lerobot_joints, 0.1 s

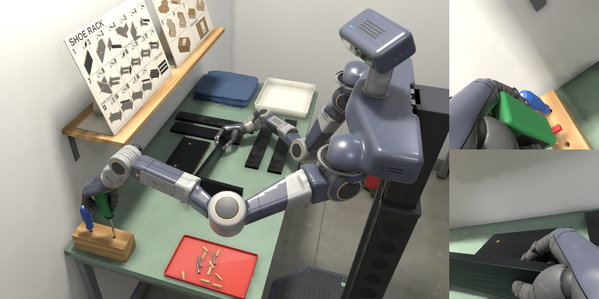R joints 16 27 34 57 59 -82 -39, 560 -272 50, 18 82 -54, 97 -6 23, 9, tips 15 38 124, 20 63 125, 3 61 125, -13 59 121, -28 59 110. L joints 33 84 -69 41 65 -62 7, 731 326 230, 0 0 -100, -100 -1 0, 35, tips 17 -21 124, 25 -71 126, 4 -72 126, -12 -64 122, -28 -67 109. Torso joints 609. Base. Camera 131 1002 1093, 24 -75 -62, -95 -31 0
{"right_j1.pos": 15.6, "right_j2.pos": 27.1, "right_j3.pos": 34.0, "right_j4.pos": 57.3, "right_j5.pos": 59.2, "right_j6.pos": -82.2, "right_j7.pos": -39.3, "right_grip.pos": 9, "right_thumb_x.pos": 15.1, "right_thumb_y.pos": 37.9, "right_thumb_z.pos": 123.7, "right_index_x.pos": 19.7, "right_index_y.pos": 63.3, "right_index_z.pos": 125.2, "right_middle_x.pos": 2.8, "right_middle_y.pos": 60.7, "right_middle_z.pos": 125.0, "right_ring_x.pos": -13.3, "right_ring_y.pos": 58.8, "right_ring_z.pos": 120.7, "right_little_x.pos": -27.8, "right_little_y.pos": 59.1, "right_little_z.pos": 109.6, "left_j1.pos": 32.5, "left_j2.pos": 83.5, "left_j3.pos": -68.7, "left_j4.pos": 40.9, "left_j5.pos": 64.9, "left_j6.pos": -61.9, "left_j7.pos": 7.2, "left_grip.pos": 37, "left_thumb_x.pos": 16.8, "left_thumb_y.pos": -21.1, "left_thumb_z.pos": 124.1, "left_index_x.pos": 25.1, "left_index_y.pos": -71.1, "left_index_z.pos": 126.0, "left_middle_x.pos": 4.3, "left_middle_y.pos": -71.6, "left_middle_z.pos": 125.7, "left_ring_x.pos": -12.2, "left_ring_y.pos": -63.7, "left_ring_z.pos": 121.9, "left_little_x.pos": -27.9, "left_little_y.pos": -66.7, "left_little_z.pos": 109.4, "t1.pos": 608.5, "forward.pos": 0.0, "left.pos": 0.0, "turn_left.pos": 0.0}

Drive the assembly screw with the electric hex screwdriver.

{"right_j1.pos": 15.4, "right_j2.pos": 26.9, "right_j3.pos": 34.1, "right_j4.pos": 57.7, "right_j5.pos": 59.2, "right_j6.pos": -81.9, "right_j7.pos": -39.1, "right_grip.pos": 0, "right_thumb_x.pos": 19.9, "right_thumb_y.pos": 79.9, "right_thumb_z.pos": 98.7, "right_index_x.pos": 19.9, "right_index_y.pos": 35.8, "right_index_z.pos": 112.4, "right_middle_x.pos": 4.6, "right_middle_y.pos": 44.7, "right_middle_z.pos": 117.0, "right_ring_x.pos": -12.3, "right_ring_y.pos": 51.9, "right_ring_z.pos": 117.7, "right_little_x.pos": -27.7, "right_little_y.pos": 58.9, "right_little_z.pos": 109.5, "left_j1.pos": 38.2, "left_j2.pos": 84.6, "left_j3.pos": -70.4, "left_j4.pos": 50.9, "left_j5.pos": 66.1, "left_j6.pos": -65.7, "left_j7.pos": 11.7, "left_grip.pos": 21, "left_thumb_x.pos": 22.7, "left_thumb_y.pos": -68.0, "left_thumb_z.pos": 102.6, "left_index_x.pos": 20.2, "left_index_y.pos": -37.8, "left_index_z.pos": 112.0, "left_middle_x.pos": 4.5, "left_middle_y.pos": -51.1, "left_middle_z.pos": 117.6, "left_ring_x.pos": -12.1, "left_ring_y.pos": -64.5, "left_ring_z.pos": 121.9, "left_little_x.pos": -27.9, "left_little_y.pos": -66.6, "left_little_z.pos": 109.3, "t1.pos": 608.4, "forward.pos": 0.0, "left.pos": 0.0, "turn_left.pos": 0.0}
